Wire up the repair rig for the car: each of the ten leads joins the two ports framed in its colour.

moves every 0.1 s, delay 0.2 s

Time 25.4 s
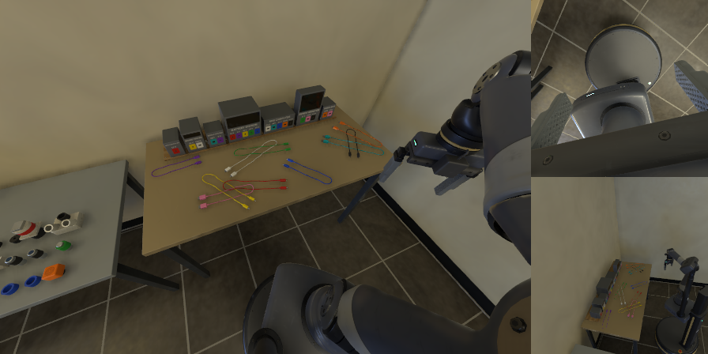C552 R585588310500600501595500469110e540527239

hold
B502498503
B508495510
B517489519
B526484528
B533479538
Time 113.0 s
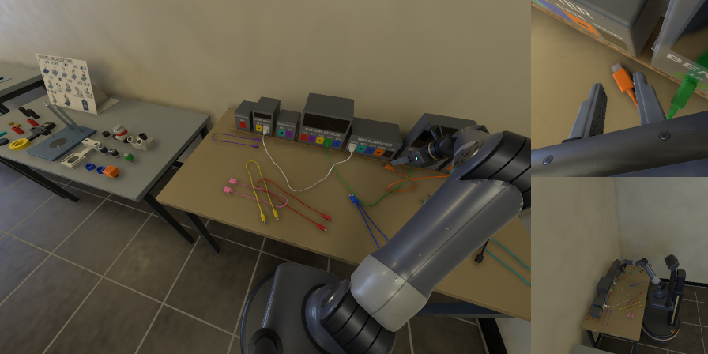C552 R635637374478587545590501544031e592555293

hold
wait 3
R498499500
hold
hold
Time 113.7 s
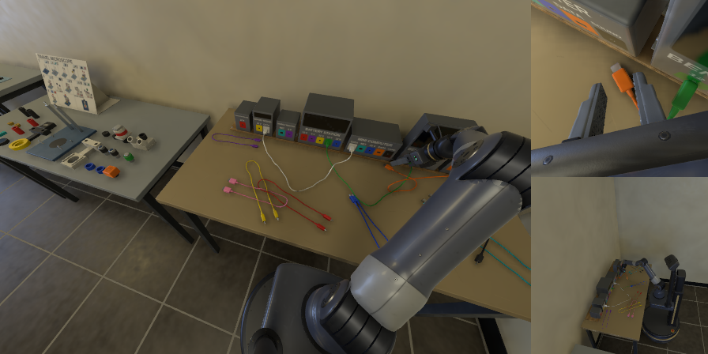C552 R635637374478587545590500544031e592555293

hold
R499507500501500500497
R499515501501501499497
R500518502
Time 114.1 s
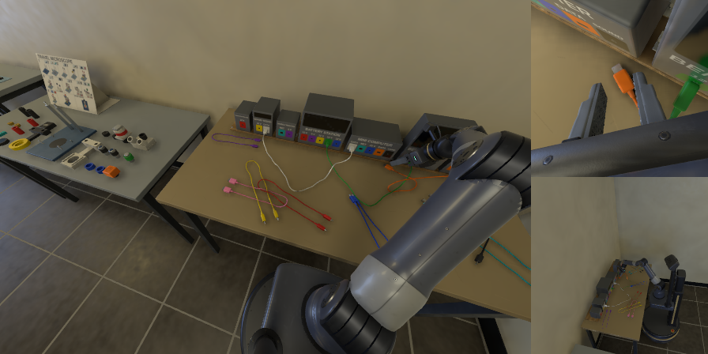C552 R635639374478586545590500544028e592555293

R499515501
R499512500
R499508500
R499504499
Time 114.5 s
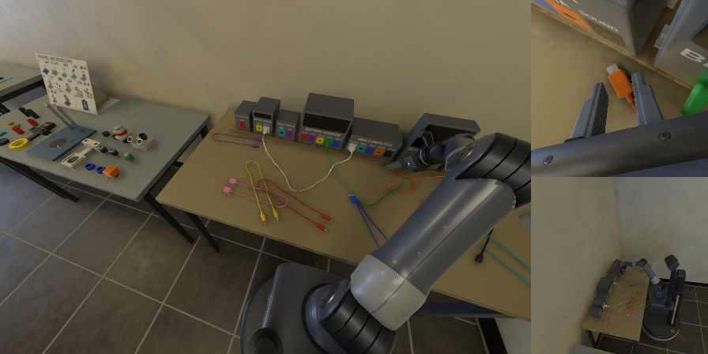C552 R635645375479586546590499543028e594557295

R500501499
hold
hold
R499499499500500500472
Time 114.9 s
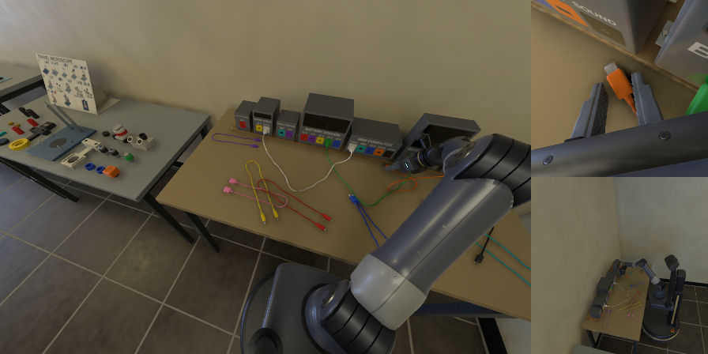C552 R635647375479586546590499543028e594558295

hold
hold
hold
R500498499
R499492498
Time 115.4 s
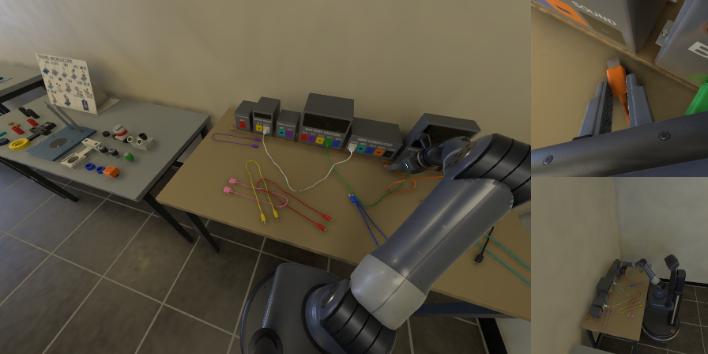C552 R634647375479586546590499543017e594558295

R499486496
R498479493
R497477491
R498484494
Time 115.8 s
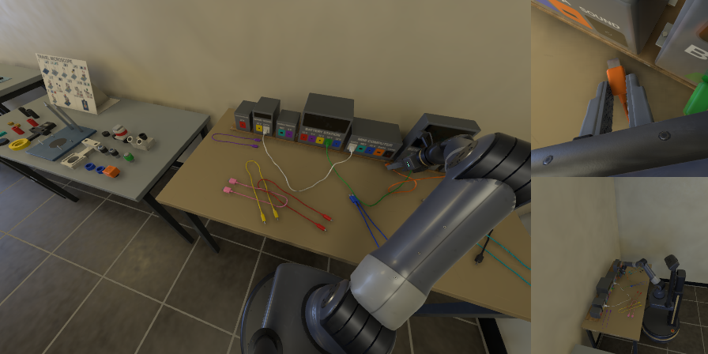C552 R634641374479586546590499543017e592555293

hold
hold
hold
R499499499
